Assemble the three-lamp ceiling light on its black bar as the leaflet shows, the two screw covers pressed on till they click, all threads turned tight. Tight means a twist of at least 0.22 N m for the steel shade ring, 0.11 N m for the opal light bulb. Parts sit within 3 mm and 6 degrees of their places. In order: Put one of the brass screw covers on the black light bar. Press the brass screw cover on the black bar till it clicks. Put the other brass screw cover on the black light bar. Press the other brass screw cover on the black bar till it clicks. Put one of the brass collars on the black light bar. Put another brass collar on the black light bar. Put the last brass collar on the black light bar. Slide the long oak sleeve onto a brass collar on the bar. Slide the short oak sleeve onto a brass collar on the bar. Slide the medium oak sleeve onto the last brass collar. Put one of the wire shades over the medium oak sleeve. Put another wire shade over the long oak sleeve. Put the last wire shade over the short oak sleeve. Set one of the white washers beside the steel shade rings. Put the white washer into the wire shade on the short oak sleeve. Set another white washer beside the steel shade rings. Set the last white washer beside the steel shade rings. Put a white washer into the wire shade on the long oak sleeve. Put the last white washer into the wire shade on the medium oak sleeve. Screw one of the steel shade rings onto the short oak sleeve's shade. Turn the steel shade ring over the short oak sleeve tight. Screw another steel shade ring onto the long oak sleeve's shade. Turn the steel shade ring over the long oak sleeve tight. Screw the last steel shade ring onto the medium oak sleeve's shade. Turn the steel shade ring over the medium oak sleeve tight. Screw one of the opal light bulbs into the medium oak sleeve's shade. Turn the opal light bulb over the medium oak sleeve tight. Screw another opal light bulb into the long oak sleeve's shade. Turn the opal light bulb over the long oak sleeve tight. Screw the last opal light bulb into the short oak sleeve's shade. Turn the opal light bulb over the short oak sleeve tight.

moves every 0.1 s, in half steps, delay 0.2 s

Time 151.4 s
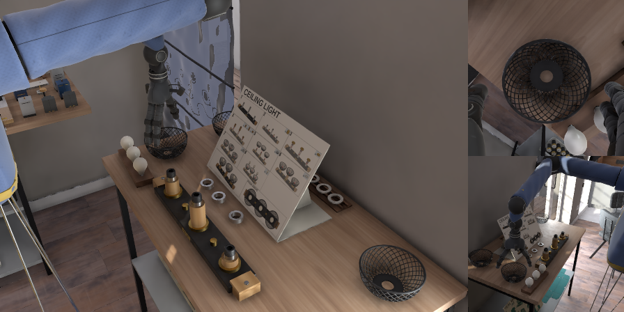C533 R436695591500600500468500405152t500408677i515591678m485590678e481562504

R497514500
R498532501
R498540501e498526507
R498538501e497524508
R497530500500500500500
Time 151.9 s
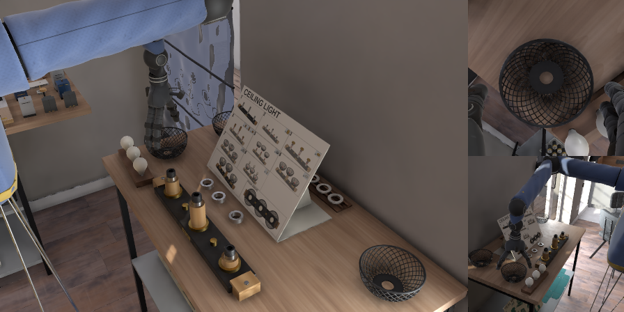C533 R437700590500600500468500405152t500408677i515591678m485590678e481565505

R499522498
R497508500
hold
hold
Rt500505500i500495500m500496500
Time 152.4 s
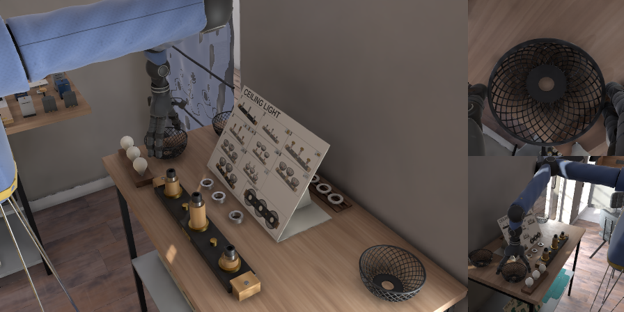C533 R437706590500600500468500405152t500408677i515591678m485590678e481569506

Rm500495500
Ri500495500
Rt500504500i500495500m500497500
Rt500504500i500495500m500496500
Rt500504500i500495500
Rt500498500i500501500m500497499
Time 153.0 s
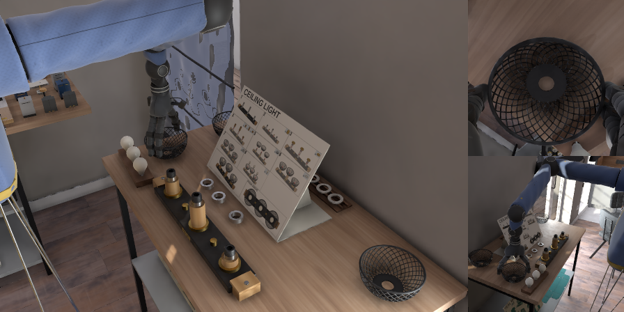C533 R437706590500600500468500405146t500415677i515582678m485584679e481569506

Rt500502501i500498501m500501500
Rt500507502i500495501m500498501
Rt500512503i500491502m500495502
Rm500493502
Rt500510502i500490502m500491502
Rm500492502
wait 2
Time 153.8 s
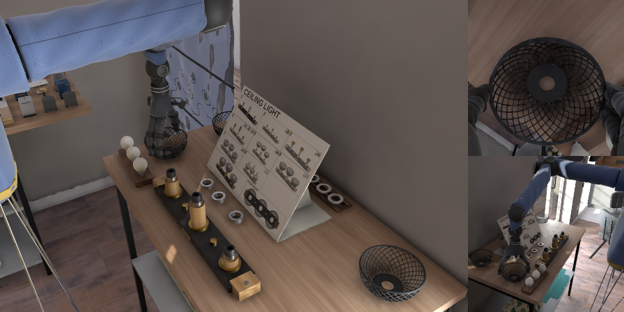C533 R437706590500600500468500405142t500417677i515581678m485582679e481569506

R499478498
R499458490500502500500
R504442468500510500500
R510438441500518500500
R514440422500526500500
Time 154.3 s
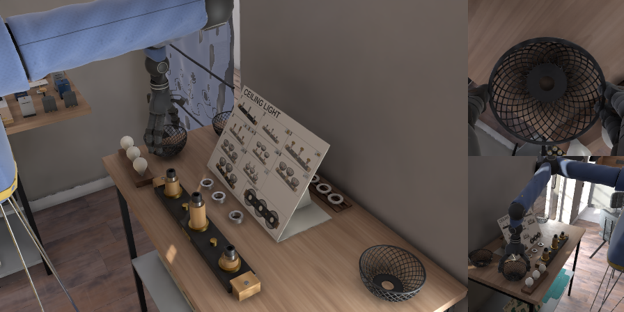C533 R437701588500600500466500406142t500416677i515581678m485582679e483564502

R517448406498530501500e541468419
R517454401498532501500
R517456403498532501500
R516456402498532501500
R517458401497532500500
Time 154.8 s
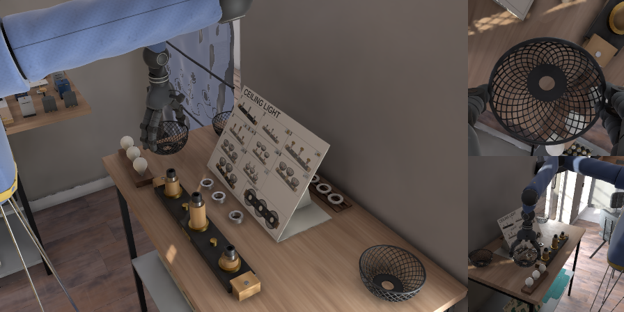C533 R442686565500600502443501418142t500416677i515581678m485582679e495555478

R517456401496532501500e527472406
R517456401497530503500e521474402
R516466402498530501500e520482398
R515480410497528500500e517492409
R510504438497518500500e513508439
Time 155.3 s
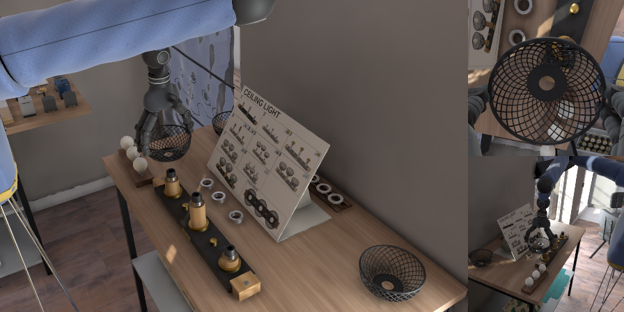C533 R447675537500600501421501439142t500416677i515581678m485582679e502549450

R505522466
R500518487497502500500
hold
hold
R497498500
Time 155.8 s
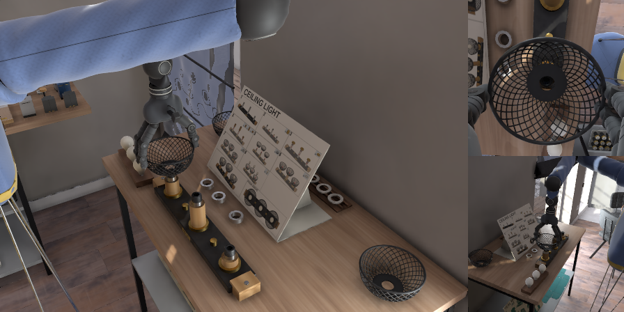C533 R449677525500600501414501448142t500416677i515581678m485582679e504551443

hold
hold
R498504501
R500510503
R498512501
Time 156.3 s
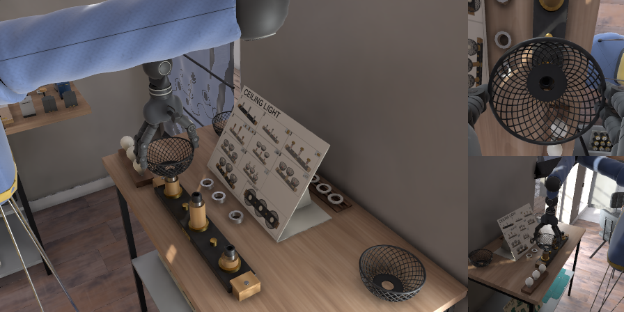C533 R449677525500600500414501448142t500416677i515581678m485582679e504551443

R496514501
R496522501
R497528500
R497526500
R497518503
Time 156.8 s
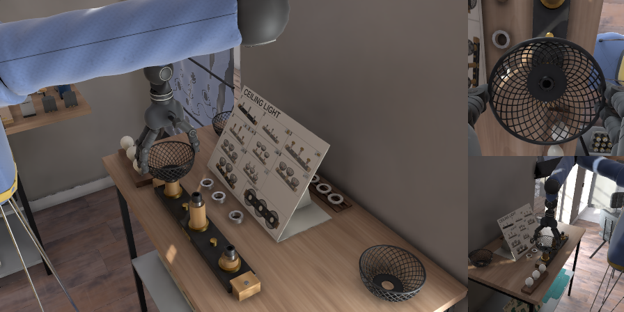C533 R449683525500600500414500448142t500416677i515581678m485582679e505556444

R497508503
hold
R497498500
hold
hold
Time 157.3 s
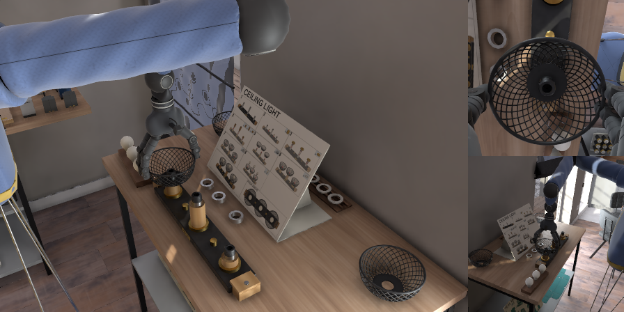C533 R449687525500600500414500448142t500416677i515581678m485582679e505558444

hold
Rt500505502i500495502m500497501
Rt500499500i500500501m500500501
Rt500498500i500502500m500502500
Rt500498500i500502500m500503500
Rt500497500i500503500m500503500
Rt500494500i500508500m500506500
hold
Ri500504500
Rm500501500
hold
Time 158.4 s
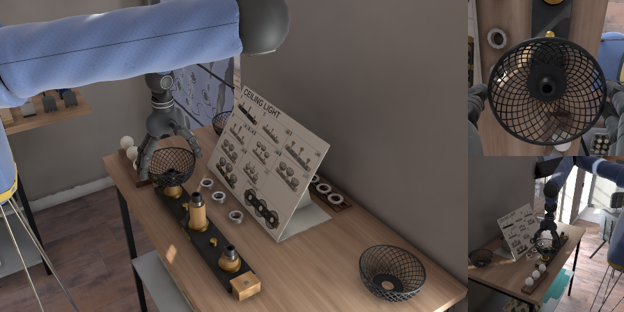C533 R450687525500600500414500448152t500408676i515591678m485590678e505558444

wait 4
R497484503
R497460508e498470494
R505446530e494460505
R517446562e491468526
R528460584e488478545
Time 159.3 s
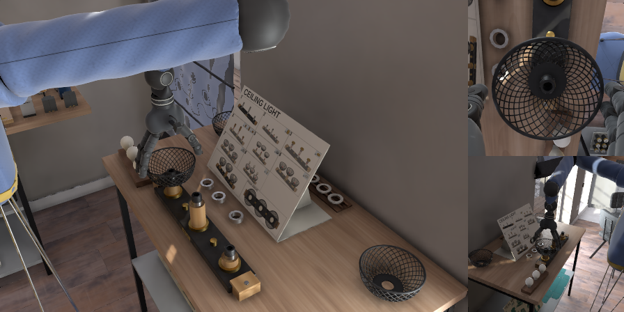C533 R450681527501600500414501448152t500408676i515591678m485591678e504553445

R537476598e486488557
R539490601500496500500e486498560
R539498601500486500500e484502564
R540500598502478499500e481504567
R539504594502472499500e480504565
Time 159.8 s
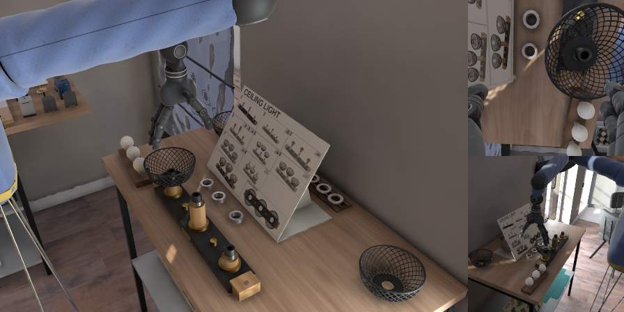C533 R460674551500600499416499446152t500408676i515591678m485591678e500549462

R539506594503468497500e477506568
R540510595503466497500e474506570
R543514595502466499500
R544518597502466499500
R543520592503470497500
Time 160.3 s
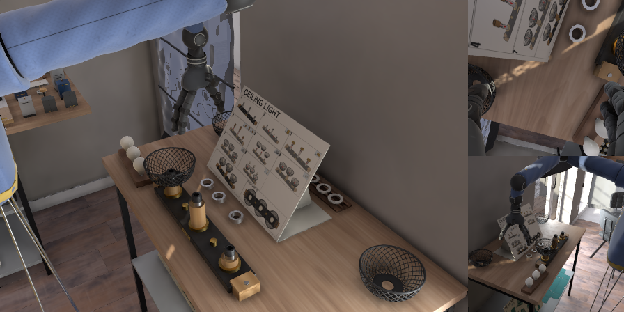C533 R472677578499600499435499424152t500408676i515591678m485591678e492550482

R542522585503478497500
R540526579503488497500
R540530579
R541536578
R541542575
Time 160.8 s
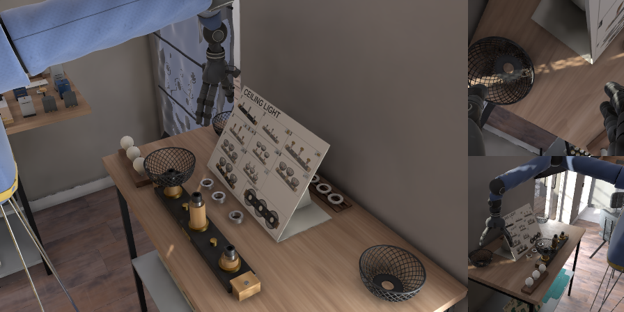C533 R484684602498600499452499412152t500408676i515591678m485591678e481557503

R535544562
R524538543
R514526522
R504512507
hold
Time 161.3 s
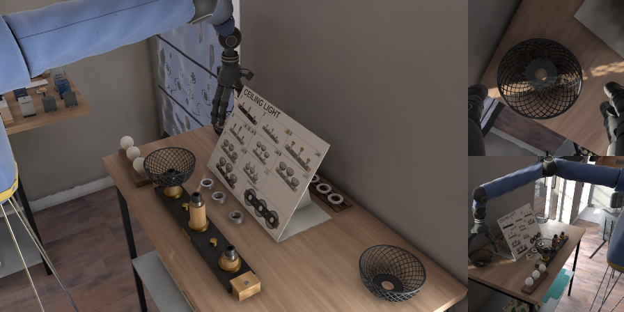C533 R494694619498600500452499413152t500408676i515591678m485591678e471569518

hold
hold
hold
hold
hold
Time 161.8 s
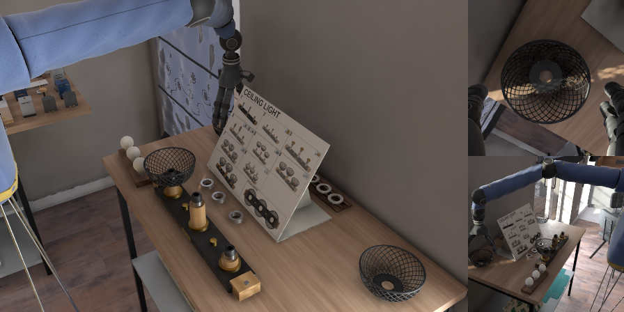C533 R494695619500600500452500413152t500408676i515591678m485591678e471569518

R497498497
hold
R497498500
hold
R497506500
R498522501
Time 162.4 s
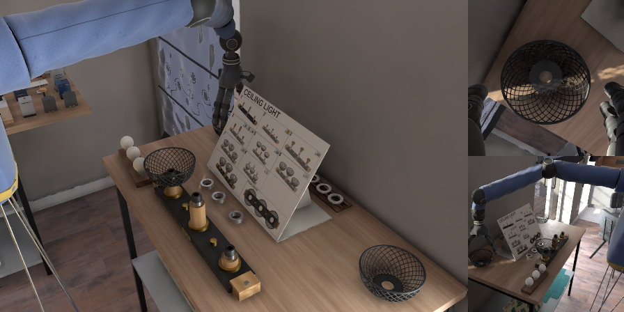C533 R494695619500600500452500413152t500408676i515591678m485591678e471569518

R498534501
R497540500
R497534500
R496524501
R497514500
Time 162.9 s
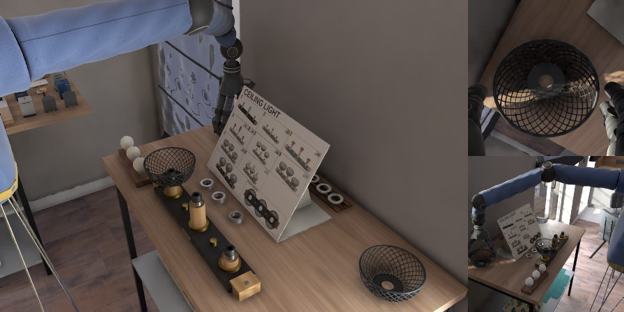C533 R495704619499600500451500413152t500408676i515591678m485591678e469575520

hold
hold
Rt500505500i500496500m500496500
R497498500i500495500m500495500
Rt500505500i500495500
Rt500504500i500496500m500497500
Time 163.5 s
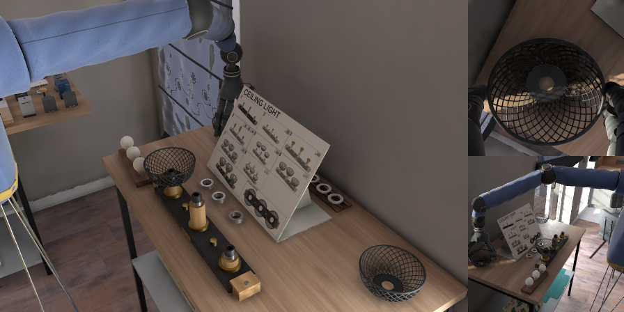C533 R494707619500600500451500413152t500412677i515587678m485587679e469577520

Rt500504500i500496500m500496500
Ri500496500
Rt500501500i500501500m500497499
Rt500501501i500499501m500501500
Rt500506502i500496501m500498501
Rt500510503i500491502m500494502
Rt500510503m500493502
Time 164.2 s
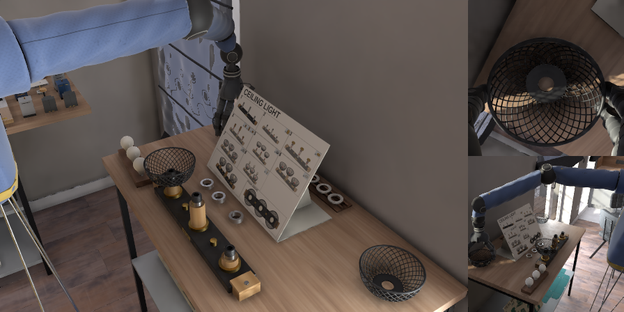C533 R494707619500600500452500413144t500416677i515582678m485583679e469577520

Rt500510503i500491502m500492502
Rt500510502
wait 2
R490482495
R480464489e506472492
R463448476499502498500
R449438462500504500500
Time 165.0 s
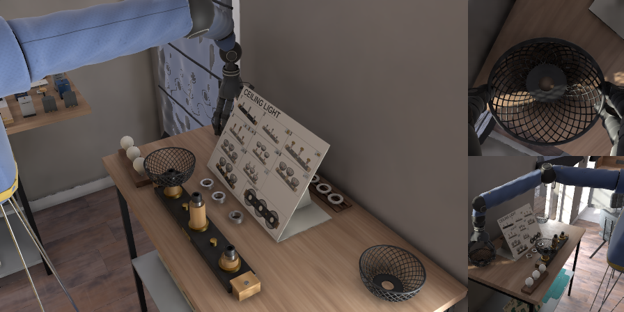C533 R493703618500600501451500413142t500417677i515582678m485582679e471573518

R443432452498508501500
R442430442498512501500
R444432435498512501500
R450438430497512503500
R459444427498512504500
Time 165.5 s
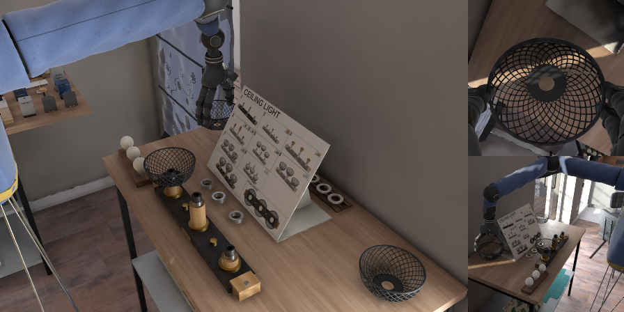C533 R478686605501600501445501417142t500417677i515582678m485582679e482558503

R466454427498510504500e530470443
R474460427498510501500
R478466426498510501500
R482470421497510503500
R485470412497510503500
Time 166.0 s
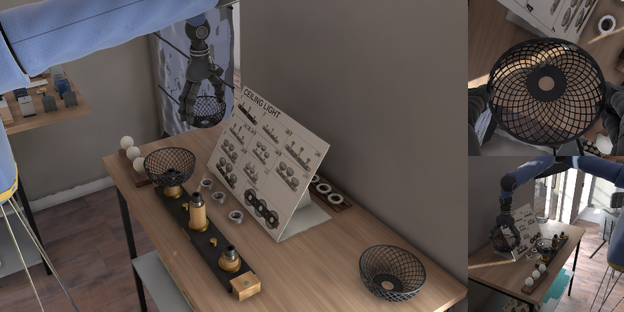C533 R470674585501600501436502423142t500417677i515582678m485582679e491549484

R487472405497510503500
R489476399498512501500e526480417
R492480396498512501500e514452419
R494482395497512503500e513454414
R498484393497512503500e517478409
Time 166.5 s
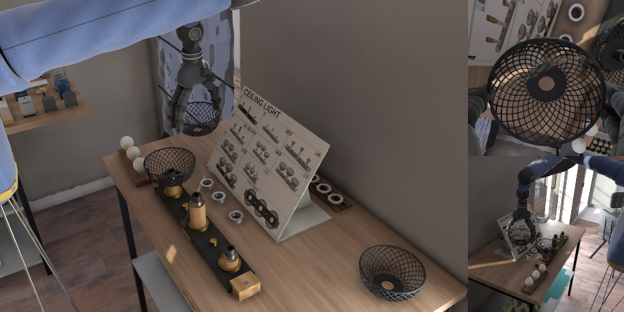C533 R467667558501600501429501430142t500417677i515582678m485582679e498541462

R501488394498512501500e519494402
R502494392498514501500e516504402
R502496392498514501500e512504400
R504498394498512501500
R505500395498512501500
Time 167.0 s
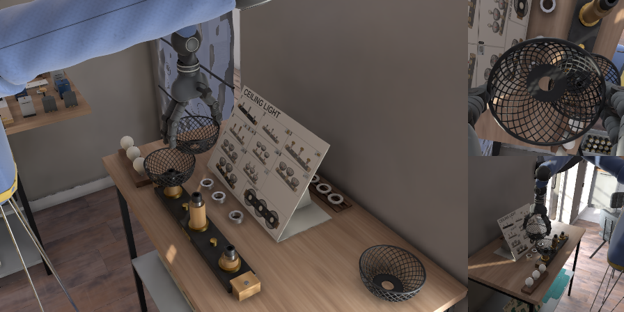C533 R468665528500600501420501439142t500417677i515582678m485582679e502537434

R505504395497512500500
R505508395497512500500e498512396
R506512403e495514396
R506516413498504501500e491518404
R505518432
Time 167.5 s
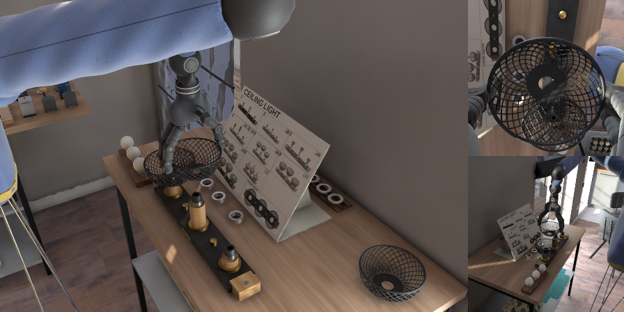C533 R470668497500600501415501448142t500417677i515582678m485582679e502540405

R502514456
R500508479
hold
hold
hold
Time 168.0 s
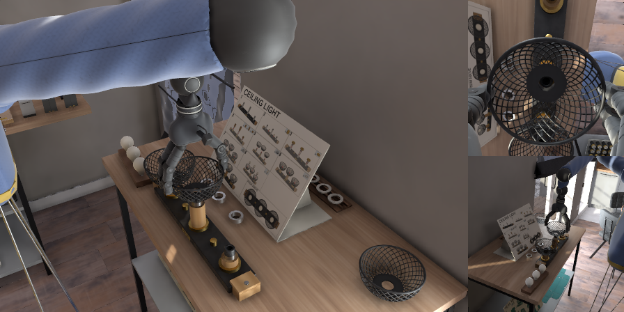C533 R471671488500600501414500448142t500417677i515582678m485582679e501543394

hold
hold
R496496501
hold
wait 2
R498504501
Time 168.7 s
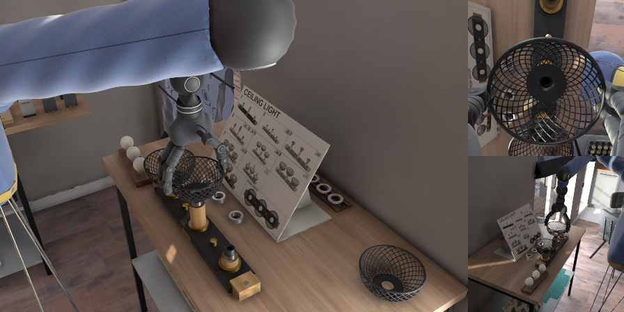C533 R471671489500600500414500448142t500417677i515582678m485582679e501543394

R498510501
R496514501
R496516501
R496522501
R498526501
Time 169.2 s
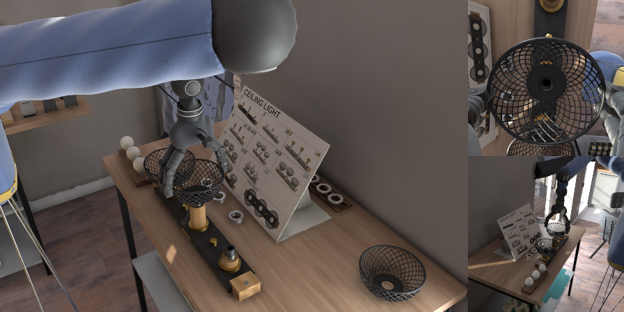C533 R471675489500600500414500448142t500417677i515582678m485582679e501546395

R498524501
R496518501
R496508501
hold
hold
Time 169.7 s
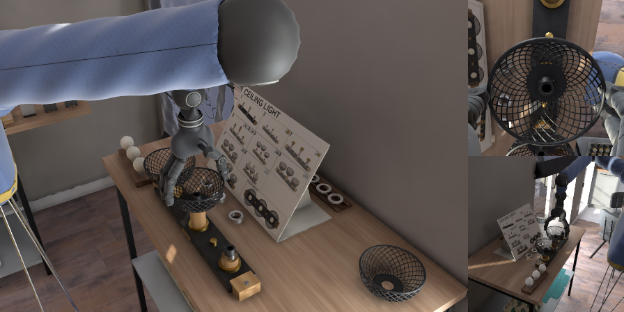C533 R471681489500600500414500448142t500417677i515582678m485582679e502550396

R497500500t500507502i500493502m500495501
Rt500502501i500498501m500498501
R497498503t500499500i500501500m500501500
Rt500498500i500502500m500502500
Rt500497500i500503500m500503500
R497498500t500496500i500504500m500504500
Rt500494500i500506500m500505500
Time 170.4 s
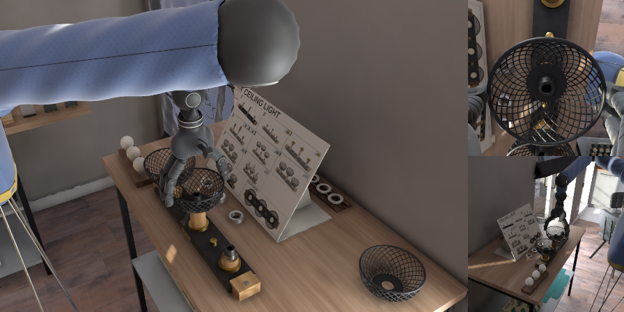C533 R471681489500600500414500448147t500415677i515584678m485584678e502550396

Rm500504500
hold
Rm500501500
hold
hold
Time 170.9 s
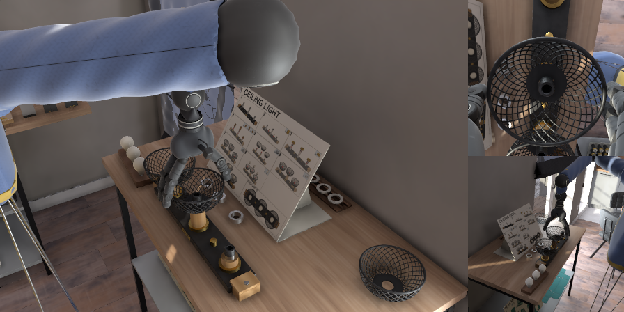C533 R471681489500600500414500448152t500408677i515591678m485590678e502550396

hold
R496496501
R497492500
R500472500e494482490
R506448498e489468481
R531438487e482466458
R557446474
R581470465
